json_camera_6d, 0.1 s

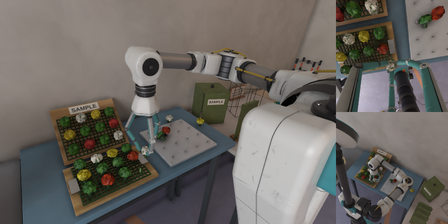R -76 125 650, -5 88 47, 99 9 -6, 30, tips 0 -20 199, 19 11 198, -19 10 199. Base. Camera 1345, 6 -88 -47
{"arm": {"position": [-0.076, 0.125, 0.650], "rotation": [0.090, -0.463, 0.882, 0.995, 0.085, -0.057], "gripper": 0.030, "thumb": [0.000, -0.020, 0.199], "index": [0.019, 0.011, 0.198], "middle": [-0.019, 0.010, 0.199]}, "base": [0.000, 0.000, 0.000]}

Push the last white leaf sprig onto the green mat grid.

{"arm": {"position": [-0.094, 0.150, 0.640], "rotation": [0.090, -0.461, 0.883, 0.994, 0.090, -0.054], "gripper": 0.015, "thumb": [0.000, -0.013, 0.197], "index": [0.009, 0.006, 0.195], "middle": [-0.009, 0.004, 0.195]}, "base": [0.000, 0.000, 0.000]}
